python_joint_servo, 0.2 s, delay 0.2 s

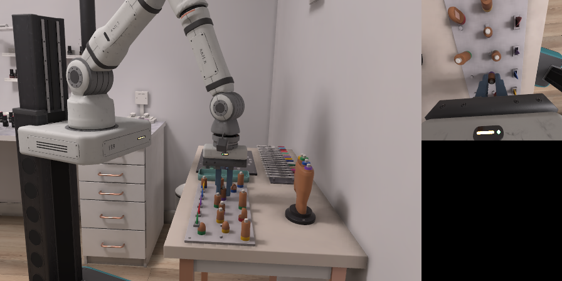R joints 6 43 112 0 26 63, 547 -55 24, -1 0 -100, -93 -36 1, 15. Torso joints 533. Base. Camera 872 -884 361, -39 89 -22, 91 41 3
arm.servo_j([0.112, 0.744, 1.955, -0.007, 0.447, 1.093])
arm.gripper.move(0.015)
torso.move(0.533)
base.move(0.000, 0.000, 0.000)

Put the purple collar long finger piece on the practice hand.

arm.servo_j([0.115, 0.647, 1.942, -0.006, 0.558, 1.088])
arm.gripper.move(0.000)
